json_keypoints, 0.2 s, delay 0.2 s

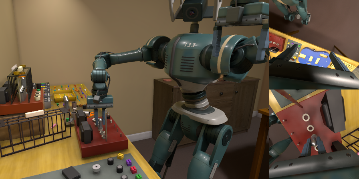R 448 -128 78, 0 0 -100, 95 -32 0, 20. L 251 332 408, 0 0 -100, 0 100 0, 110. Base. Camera 767 612 437, -54 -80 -25, -83 56 2
{"right": {"points": [447.6, -128.1, 197.8, 429.4, -121.5, 77.7, 466.9, -134.1, 77.8]}, "left": {"points": [251.1, 332.0, 528.5, 251.3, 396.9, 408.4, 251.5, 266.9, 408.5]}, "base": [0.0, 0.0, 0.000]}

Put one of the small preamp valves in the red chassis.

{"right": {"points": [448.0, -128.0, 182.7, 438.7, -124.6, 62.7, 457.7, -131.0, 62.8]}, "left": {"points": [251.9, 332.0, 528.4, 252.1, 396.9, 408.3, 252.3, 266.9, 408.4]}}
